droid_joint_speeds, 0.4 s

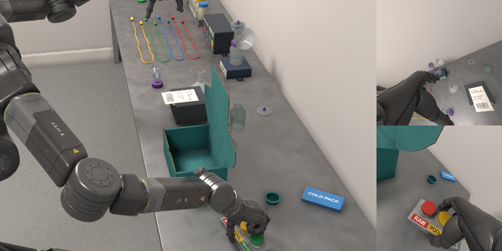R joints 22 68 -42 76 66 -31 11, 460 -535 18, 0 0 -100, 100 -9 0, 56, tips 15 10 125, 24 81 126, 7 81 125, -10 40 65, -21 39 59. L joints 73 19 -42 82 36 -99 36, 603 129 355, 0 0 -100, -100 0 0, 96, tips 15 12 123, 24 -105 124, 6 -106 125, -10 -40 66, -21 -39 60. Torso joints 372. Base. Camera -165 -1276 1009, 43 70 -57, 85 -52 0

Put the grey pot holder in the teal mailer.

[0.03, 0.23, 0.08, 0.30, 0.03, -0.21, 0.18, 0.59, 0.004, 0.035, -0.010, -0.001, -0.023, -0.007, -0.003, -0.023, -0.008, 0.000, -0.001, -0.006, 0.004, -0.002, -0.006, 0.00, 0.00, 0.00, 0.01, 0.00, 0.00, 0.00, 0.00, 0.000, 0.000, 0.000, 0.000, 0.000, 0.000, 0.000, 0.000, 0.000, 0.000, 0.000, 0.000, 0.000, 0.000, 0.000, 0.000, 0.000, 0.000, 0.000]
